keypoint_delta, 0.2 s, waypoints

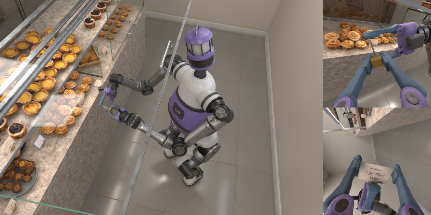R -294 1252 1024, -28 37 -88, 45 86 22, 72. L -252 1241 1003, -74 24 62, 48 -45 75, 15. Camera 1426, 4 77 64, 100 -6 0

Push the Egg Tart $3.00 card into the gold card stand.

R503499498505509502497492498 L500500500492507489507494512
